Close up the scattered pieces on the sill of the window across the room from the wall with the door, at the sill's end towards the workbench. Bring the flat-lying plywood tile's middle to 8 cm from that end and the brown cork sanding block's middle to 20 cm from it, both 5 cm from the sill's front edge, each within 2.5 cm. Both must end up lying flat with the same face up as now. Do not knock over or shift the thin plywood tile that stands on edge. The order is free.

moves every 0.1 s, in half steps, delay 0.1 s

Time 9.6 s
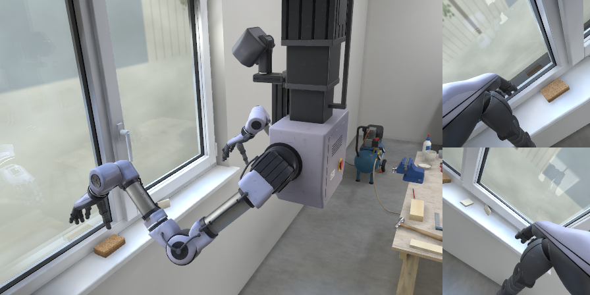C521 R508666632500600500415500552096t515488623i526605624m505606625r484606622l460602603e583675640 L385666513500600500585500448096t515512623i526395624m505394625r484394622l460398603e463669477

hold
Lm500502500
Lm500519499r501511501l500502501
Lm500544485r504542494l505524507
Li500501500m500555462r505563467l511553495
Lm500541456r503550447l512560467
Lm500517469r501522458l507538454
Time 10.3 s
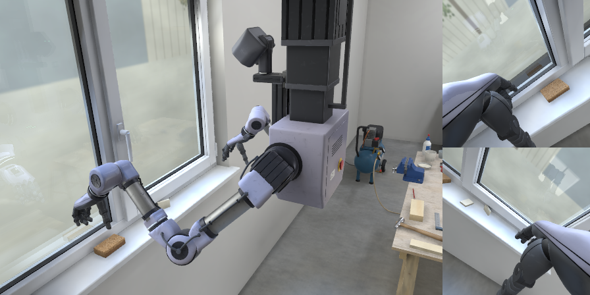C521 R508666632500600500415500552096t515488623i526605624m505606625r484606622l460602603e583675640 L385666513500600500585500448073t515512623i526396625m505453591r489457590l472452597e463669477

Lr500504480l501510466
Lm500501494r500501493l499498485
Li500501501m500500496r500499495l500499494
L499506506t500497501i499506501r500499496
L497514515501498502500t500495501
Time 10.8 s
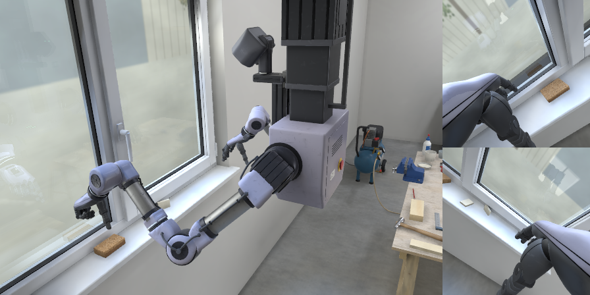C521 R508666632500600500415500552096t515488623i526605624m505606625r484606622l460602603e583675640 L385667514500600500585500448070t515512623i526398625m505456575r489460567l473462560e463670477

L496526529l500500499
L494540544503496503500t500496501
L493550558502496506500
L491560567502494506500
L489562571502494506500
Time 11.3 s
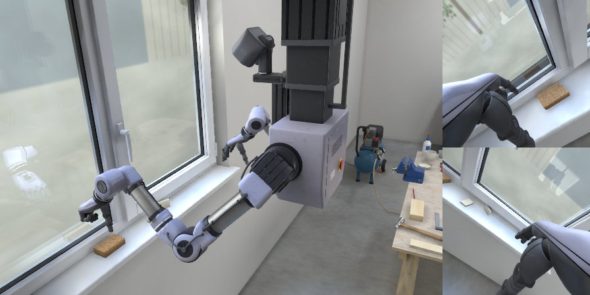C521 R508666632500600500415500552096t515488623i526605624m505606625r484606622l460602603e583675640 L383678526497600502587504451062t515506625i525402626m505456575r489460566l473462560e468675490

L489562571502494506500
L490564573502494506500
L489564574502494506500
L490562563502494506500
L493560548502496506500
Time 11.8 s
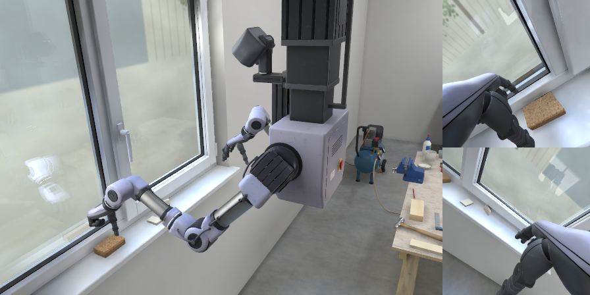C521 R508666632500600500415500552096t515488623i526605624m505606625r484606622l460602603e583675640 L380695545493600504589508456062t515506625i525402626m505456575r489460566l473462560e475678506

L495554532
L497542515
L498528504
L500520500
L500512500
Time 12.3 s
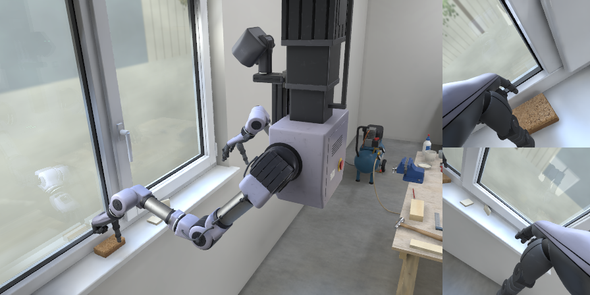C521 R508666632500600500415500552096t515488623i526605624m505606625r484606622l460602603e583675640 L379705550491599504589510457062t515506625i525402626m505456575r489460566l473462560e478679509

L500504500
hold
hold
L502514499
L502528499
L503536500
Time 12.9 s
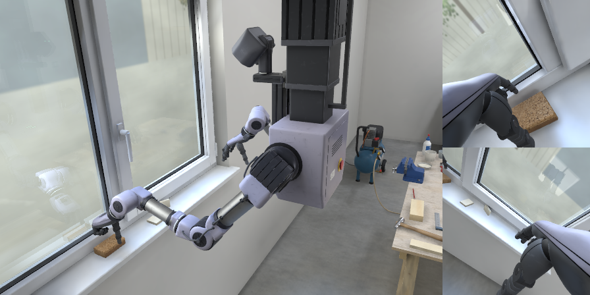C521 R508666632500600500415500552096t515488623i526605624m505606625r484606622l460602603e583675640 L379708550490599505589511457062t515506625i525401625m505456575r489460566l473462560e478680508

L506544498499498498500
L509550498
L509554498i500503500
L509552498t500496499i499507500
Lt500493500i499510501
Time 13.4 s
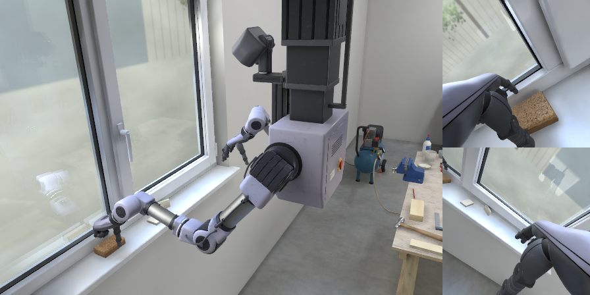C521 R508667632500600500415500552096t515488623i526605624m505606625r484606622l460602603e583675640 L378709550484598509589519457060t515504625i525402624m505456575r489460566l473462560e481682507

Lt500491499i499513501
Lt500490500i499516502
Lt500489500i498518502
Lt499489500i498518502
Lt499496500
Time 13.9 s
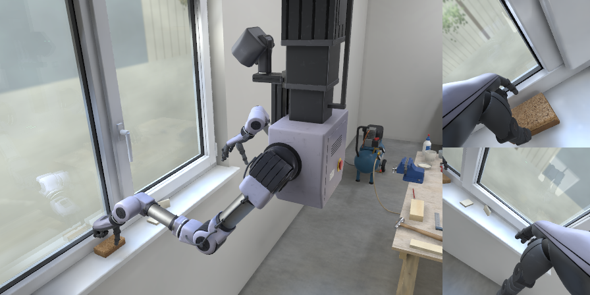C521 R508666632500600500415500552096t515488623i526605624m505606625r484606622l460602603e583675640 L377709550483598509589519458045t515491625i525405624m505456575r489460566l473462560e481682507

Lt500497500
Lt500498500
L515552493t500499500
hold
Li499505501
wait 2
Lt500501500i499509502
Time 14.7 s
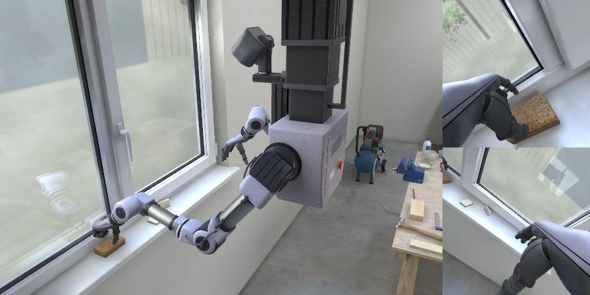C521 R508666632500600500415500552096t515488623i526605624m505606625r484606622l460602603e583675640 L378709550483598509589519458041t515486625i525404624m505456575r489460566l473462560e481683507

Lt501495500i499516502m500500498r500500498l500500498
Lt501487498i498524501m500500497r500500497
Lt502483497i498528500m500500497r500500497l500500497
Lt501486497i498528499m500500497r500500497
Lt501491498i498528499m500500497r500500497l500500498
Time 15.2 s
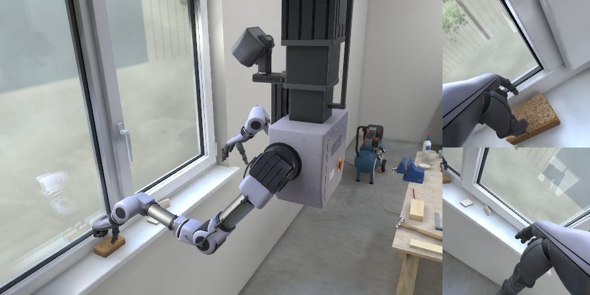C521 R508666632500600500415500552096t515488623i526605624m505606625r484606622l460602603e583675640 L377708551483598510589519458025t516472622i525408625m505456572r489460563l473462557e481682507

Lt500494499i498529498m500500497r500500497l500500498
Li498529498m500500497r500500497l500500498
Lt500497500i498530498m500500497r500499497l500500498
Li498531498m500500497l500499498
Lt499500500i498529498m500500497r500499498l500499498
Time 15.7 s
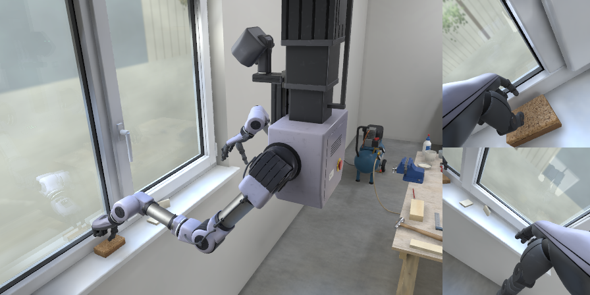C521 R507666633500600500415500552096t515488623i526605624m505606625r484606622l460602603e583675640 L376708551483598510589519458017t517464621i525409624m505456567r488459558l473462554e480682507

Lt500503500i498528498m500500497r500499498l500499498
L522554489t498520503i498516501m500499507r500501506l500501505
Lt499519503i498519501
Li498522500m500499507
Li498527500m500501504r500500504l500500503
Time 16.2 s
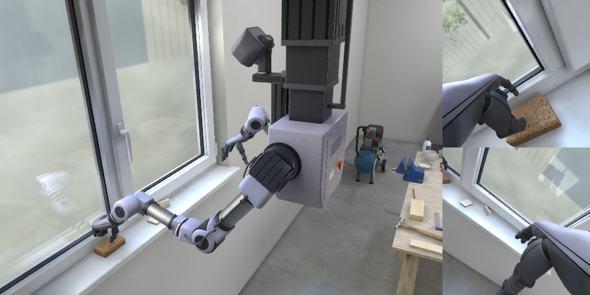C521 R508666632500600500415500552096t515488623i526605624m505606625r484606622l460602603e583675640 L377708551483598509589519458034t515481624i525407625m505455571r489460563l473463557e481682507

Li497530499r500500503
Li497533498
Li497535497
Li497537496
Li497538495
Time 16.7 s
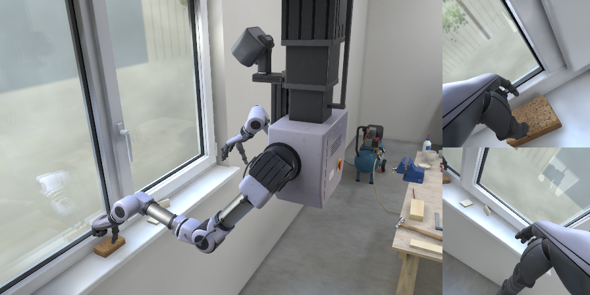C521 R507666633500600500415500552096t515488623i526605624m505606625r484606622l460602603e583675640 L376708551483598510589519458035t515484624i524411626m505457574r489460566l473463559e480682507

Li497539494
Li497539493
hold
Li497539492
Li497540491
L525554487t500510500i497531494
L527536486t500514500i498527496
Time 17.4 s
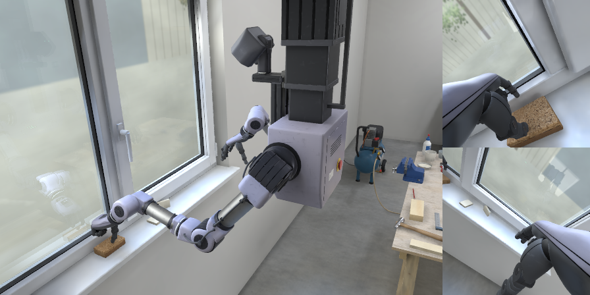C521 R507666633500600500415500552096t515488623i526605624m505606625r484606622l460602603e583675640 L377709551485599508589517458028t515485624i523427625m505457574r489460566l473463559e480682507

L521506491t500516500i500500501
L507484499t500519500i503472505
L498464501t500511500i503465503
L502480496i502475500
L506494495t500501500
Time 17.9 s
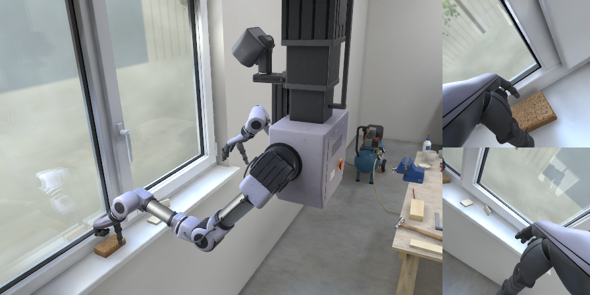C521 R508666632500600500415500552096t515488623i526605624m505606625r484606622l460602603e582675641 L380706549490599504590511457061t515506624i525404626m505457574r489460566l473463559e479681508

L505498496
hold
L502502499
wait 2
L500504500
L498514501
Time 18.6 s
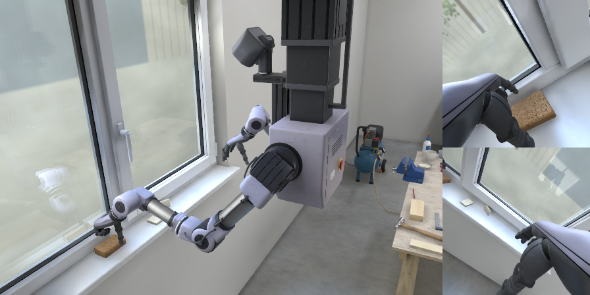C521 R508666632500600500415500552096t515488623i526605624m505606625r484606622l460602603e583675640 L381706549491599504590510457061t515506624i525402626m505457574r489460566l473463559e480681508

L497528503
L497534503
L498534501
L500528500
L500520500
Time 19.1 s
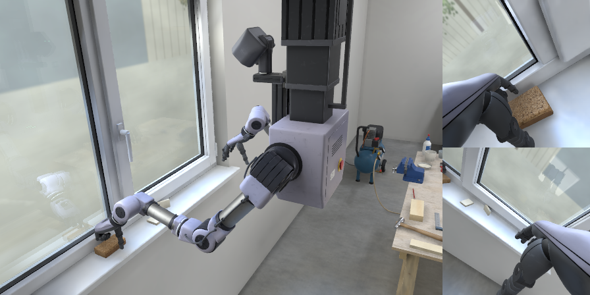C521 R508666632500600500415500552096t515488623i526605624m505606625r484606622l460602603e583675640 L380714549491599504590510457061t515506624i525402626m505457574r489460566l473463559e480682508

L500510500
hold
hold
Lt500498500i500501500
Lt500494500i500505500
Lt500491500i499508500
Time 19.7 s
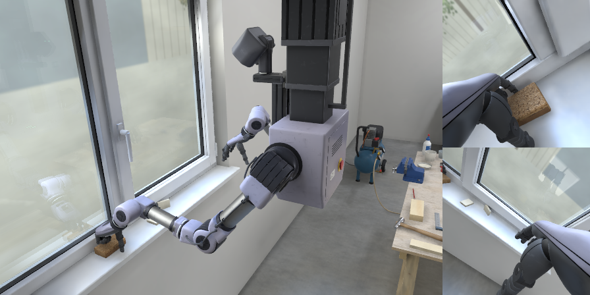C521 R508666632500600500415500552096t515488623i526605624m505606625r484606622l460602603e583675640 L380715549491599504590510457058t515503624i525404626m505457574r489460566l473463559e481682507

Lt500490500i499510500
Lt500489500i499510500
Lt500489500i499510500
Lt500494500i500506500
Lt500495500i500504500m500500499
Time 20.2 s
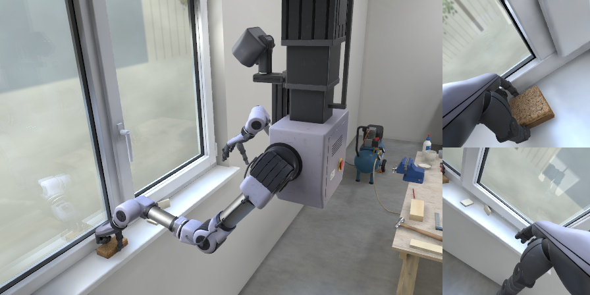C521 R508666632500600500415500552096t515488623i526605624m505606625r484606622l460602603e583675640 L380715549491599504590510457039t515490624i524416626m505457574r489460566l473463559e481682507

Lt501488499i499512499m500500497r500500497l500500498
Lt501480498i498519497
Lm500500497r500500497l500500497
Lt502479498i498521497m500500497r500500497
Lt503479497m500500497l500500498
Lm500500497r500500497l500500498
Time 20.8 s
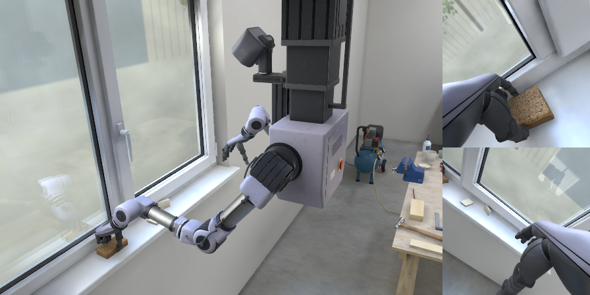C521 R508666632500600500415500552096t515488623i526605624m505606625r484606622l460602603e583675640 L380715549491599504590510457036t513489624i524418626m505457568r489460560l473463555e481682507

Lt504478497m500500497r500499497l500500498
L500498500
L501486502t504479497m500500497r500499498l500499498
L505470503
L520456512m500499498r500499498l500499498
L538450518
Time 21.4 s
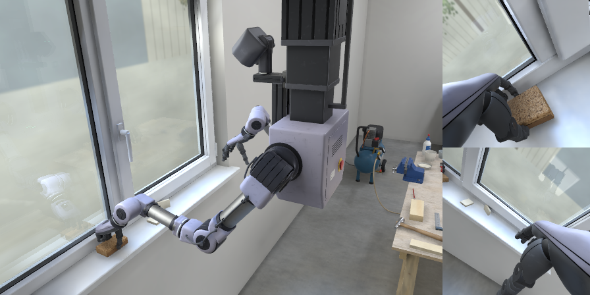C521 R508666632500600500415500552096t515488623i526605624m505606625r484606622l460602603e583675640 L381711549490599504590511457036t514489624i524418626m505456564r488459557l473462553e481682508

L554452525
L560460529m500499499r500499499l500499499
L550468526
L535478518
L522486511
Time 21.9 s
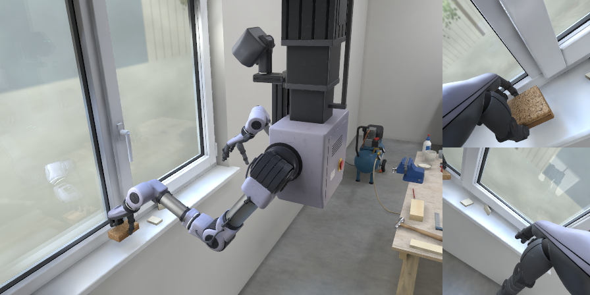C521 R508666632500600500415500552096t515488623i526605624m505606625r484606622l460602603e583675640 L395700556490599504590511457037t514488624i524418626m505455563r488457555l472460551e490685515

L514492507
L507496505
hold
hold
hold
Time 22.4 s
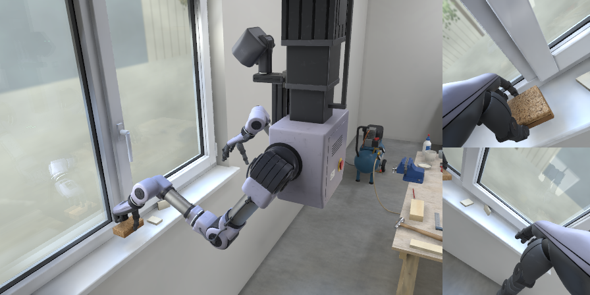C521 R508666632500600500415500552096t515488623i526605624m505606625r484606622l460602603e583675640 L397699557491599504590510457037t514488624i524418626m505455563r488457555l472460551e491685516

B500498500
B500494500
B500487500
B500480500
L501500502 B500472500
B500466500
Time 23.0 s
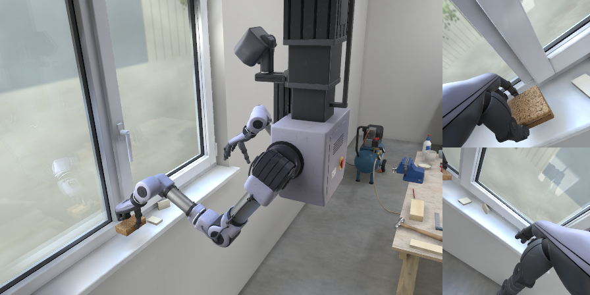C521 R512666638500600500415500552096t515488623i526605624m505606625r484606622l460602603e587675647 L400699563491599504590510457037t514488624i524418626m505455563r488457555l472460551e495685523

B499460500
L501500502 B499455500
B500449500
B500445500
B500440500
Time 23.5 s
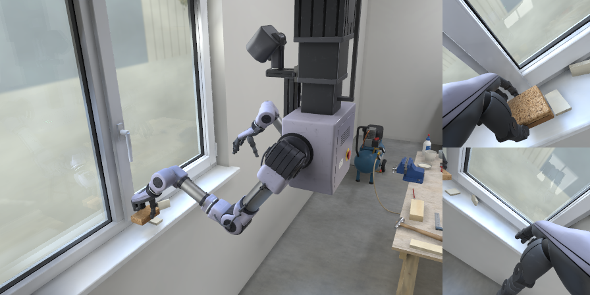C521 R525666658500600500415500552096t515488623i526605624m505606625r484606622l460602603e601675669 L413699583491599504590510457037t514488624i524418626m505455563r488457555l472460551e509685545

Lt505479497l500499500 B499437500
B499433500
B499429501
B500429501
B500427500
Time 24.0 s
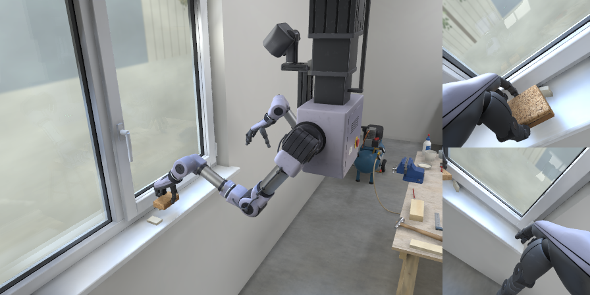C521 R543666688500600500415500552096t515488623i526605624m505606625r484606622l460602603e620675700 L432699613491599504590510457037t516489624i524418626m505455563r488457555l472460551e528685575

B500426500
Lt502479497 B499426500
B499427500
B499429500
B500431500
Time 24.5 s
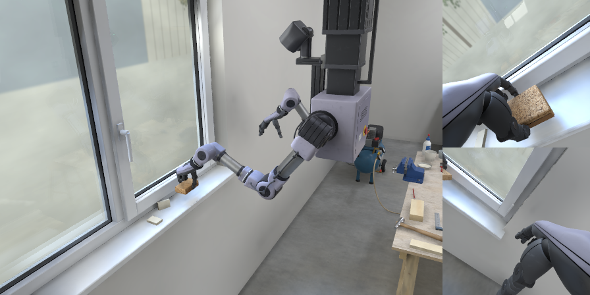C521 R564666722500600500415500552096t515488623i526605624m505606625r484606622l460602603e640675733 L453699646491599504590510457037t516489624i524418626m505455563r488457555l472460551e549685609

B500434500
B500437500
B499442500
B499447500
B500453500
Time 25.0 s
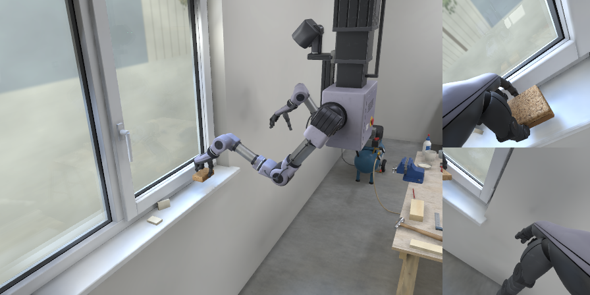C521 R582666751500600500415500552096t515488623i526605624m505606625r484606622l460602603e658675761 L471699675491599504590510457037t515489624i524418626m505455563r488457555l472460551e566685637

B500458501
B500464501
B500470500
B500476500
B500484500
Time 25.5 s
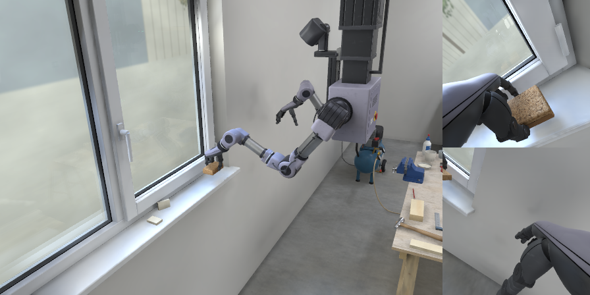C521 R592666768500600500415500552096t515488623i526605624m505606625r484606622l460602603e667675777 L481699692491599504590510458037t515489624i524418626m505455563r488457555l472460551e576685652

B500491500
hold
hold
hold
hold
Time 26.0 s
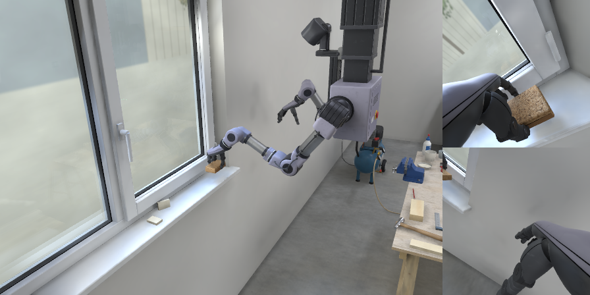C521 R594666770500600500415500552096t515488623i526605624m505606625r484606622l460602603e668675779 L483698695491599504590510458037t515489624i524418626m505455563r488457555l472460551e577685654

hold
L500514503
L498530507
L499550511500498500500t501479497
L499562511
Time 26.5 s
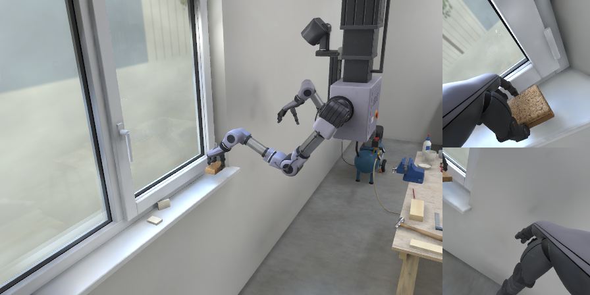C521 R594666770500600500415500552096t515488623i526605624m505606625r484606622l460602603e668675779 L482703696491599504590510458037t515489624i524418626m505455563r488457555l472460551e578686654

L501558507500498500500
L501544504t503484498i499516498
L500528503t502495500i500505500
L498518501t501500500i500499500
Lt500501500
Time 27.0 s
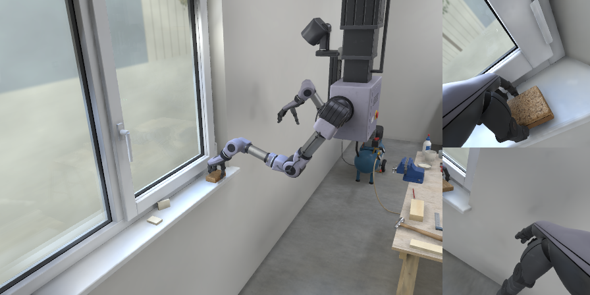C521 R594666770500600500415500552096t515488623i526605624m505606625r484606622l460602603e668675779 L482715698491599504591510459039t514490624i524417626m505455563r488457555l472460551e581687653

hold
Lt500501500i500499500
Lt500503500i500497500
Lt500507500i500493500m500501503r500501503l500501502
Lt501508500m500500506r500501505l501502505
Lt501505500m500500506r500501506l501502506
